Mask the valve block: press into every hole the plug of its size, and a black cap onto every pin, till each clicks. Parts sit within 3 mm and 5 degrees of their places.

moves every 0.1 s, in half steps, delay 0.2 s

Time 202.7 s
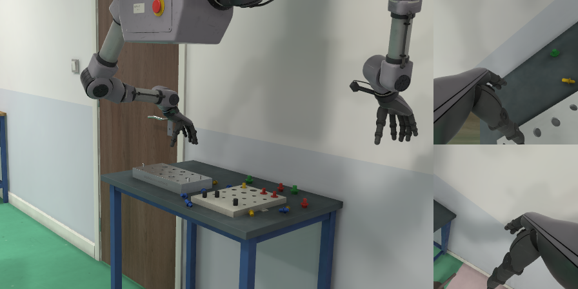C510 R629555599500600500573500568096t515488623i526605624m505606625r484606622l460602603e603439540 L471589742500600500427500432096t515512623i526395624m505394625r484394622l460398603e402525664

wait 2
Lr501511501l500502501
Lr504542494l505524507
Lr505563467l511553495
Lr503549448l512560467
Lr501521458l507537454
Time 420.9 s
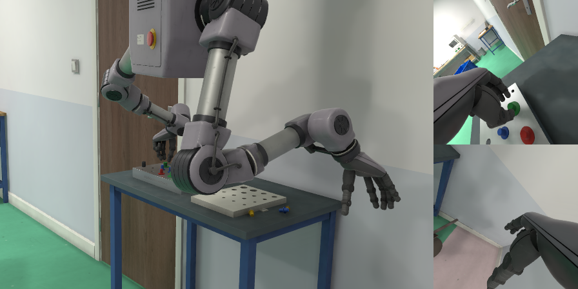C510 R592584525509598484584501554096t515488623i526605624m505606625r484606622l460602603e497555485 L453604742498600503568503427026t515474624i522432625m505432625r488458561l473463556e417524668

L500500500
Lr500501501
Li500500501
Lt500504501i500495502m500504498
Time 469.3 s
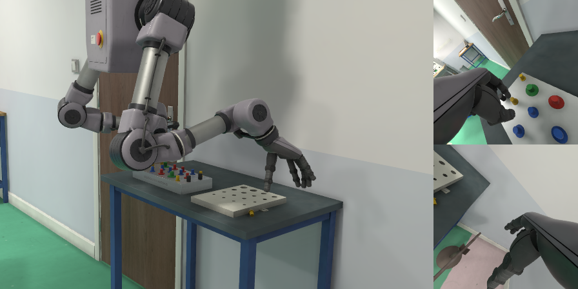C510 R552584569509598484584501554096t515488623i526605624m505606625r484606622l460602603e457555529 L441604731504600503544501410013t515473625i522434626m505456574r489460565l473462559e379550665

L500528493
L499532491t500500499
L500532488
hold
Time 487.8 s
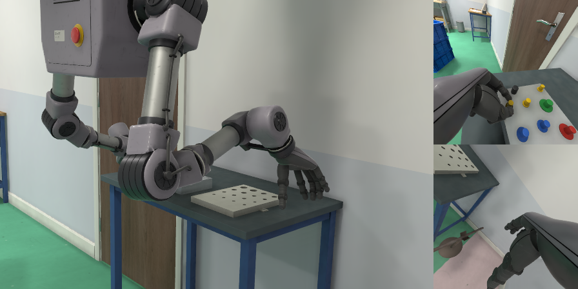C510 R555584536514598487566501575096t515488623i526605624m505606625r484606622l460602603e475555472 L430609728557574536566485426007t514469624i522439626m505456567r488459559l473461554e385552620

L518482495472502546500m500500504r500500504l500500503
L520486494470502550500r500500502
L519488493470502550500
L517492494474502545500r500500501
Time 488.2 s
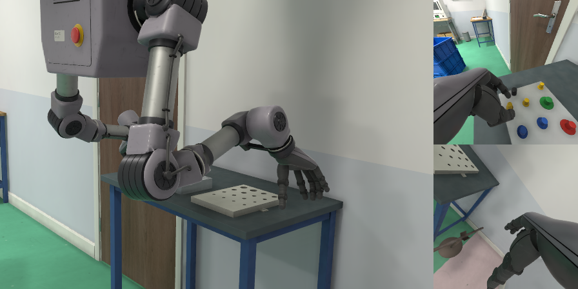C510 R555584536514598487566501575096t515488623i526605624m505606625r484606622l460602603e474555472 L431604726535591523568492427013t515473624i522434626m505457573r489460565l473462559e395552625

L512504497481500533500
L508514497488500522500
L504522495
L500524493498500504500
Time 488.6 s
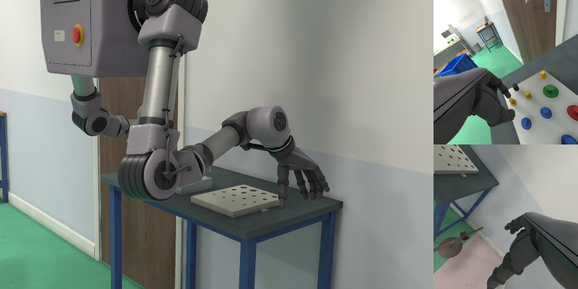C510 R555584536514598487566501575096t515488623i526605624m505606625r484606622l460602603e474555472 L433605725507600507568500427013t515473624i522434626m505457574r489460566l473462559e410550630

L498526494
L500532488i500499500
L500532486
Li500496501
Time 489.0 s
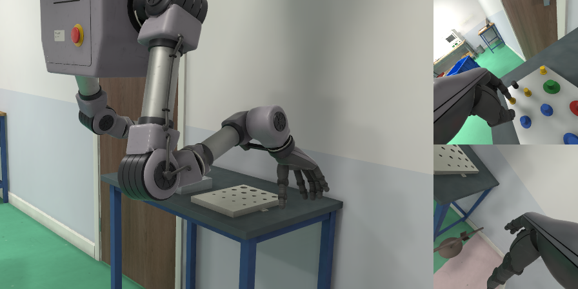C510 R555584537514598487566501575096t515488623i526605624m505606625r484606622l460602603e474555472 L433606725505600508568502427011t515473624i522437624m505457574r489460566l473462559e411550629

Li500496502
Li500495502
Li500495503
Li500494503
hold
L502530485i501493502
L502528485t500501500i501491502
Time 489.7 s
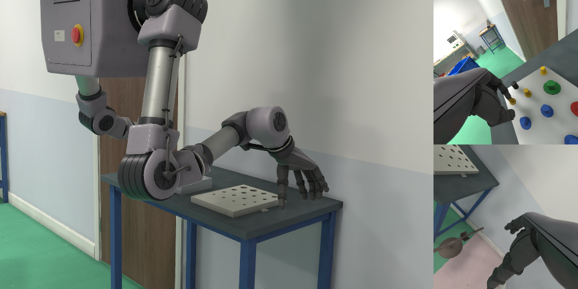C510 R555584537514598487566501575096t515488623i526605624m505606625r484606622l460602603e474555472 L433606725505600508568503427011t515473624i522437625m505457574r489460566l473462559e411550629

L502512485t500505500i501486502
L501492483493502497500t500508500i502481502
L498462482494508499500t500509500i502479501
L494434480497518502500i501488499
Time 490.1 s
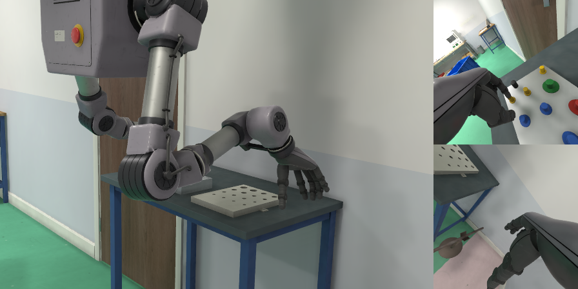C510 R555584536514598487566501575096t515488623i526605624m505606625r484606622l460602603e475556472 L434606723505600506568501427021t515478624i523426627m505457574r489460566l473462559e410551628

L499422465496536505500i500502499
L502430447494548506500i499508499
L499438439494554506500t500501500
L499446443496552505500i500504500
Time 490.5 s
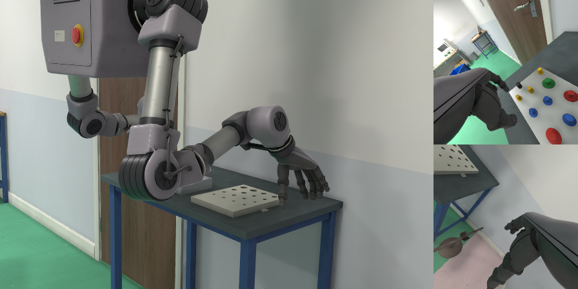C510 R555584536514598487566501575096t515488623i526605624m505606625r484606622l460602603e475555472 L433592716503600503550501414031t515484624i524419626m505457574r489460566l473462559e399553624

L501460457496540505500
L502472470497528502500
L502486485498516501500
hold
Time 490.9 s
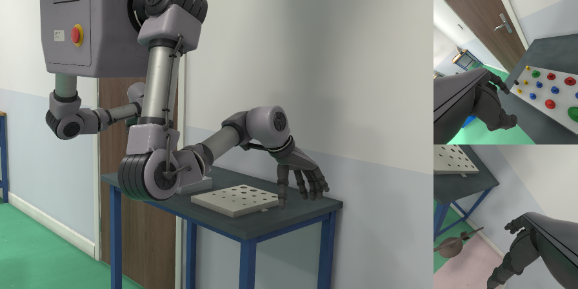C510 R555584536514598487566501575096t515488623i526605624m505606625r484606622l460602603e475555472 L433583707500600501523500403029t515484624i523423626m505457574r489460566l473462559e387552620

hold
hold
hold
hold
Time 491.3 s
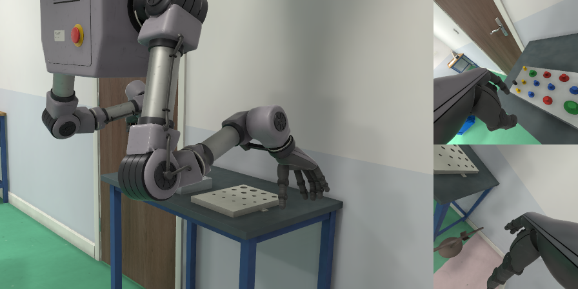C510 R555584536514598487566501575096t515488623i526605624m505606625r484606622l460602603e475555472 L433583706500600500521500402029t515484624i523423626m505457574r489460566l473462559e385552620

hold
hold
hold
hold
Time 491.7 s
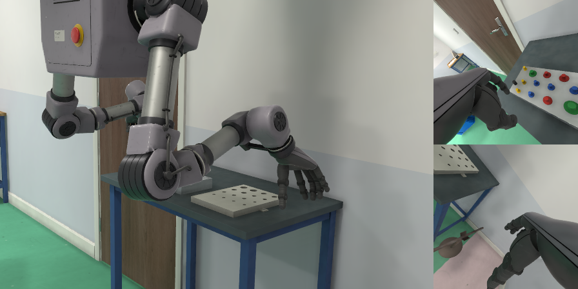C510 R555584536514598487566501575096t515488623i526605624m505606625r484606622l460602603e475555472 L433583706500600500521500402029t515484624i523423626m505457574r489460566l473462559e385552620

hold
hold
hold
hold
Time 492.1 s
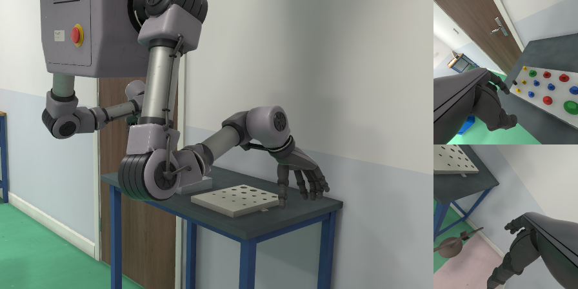C510 R555584536514598487566501575096t515488623i526605624m505606625r484606622l460602603e475555472 L433583706500600500521500402029t515484624i523423626m505457574r489460566l473462559e385552620

done
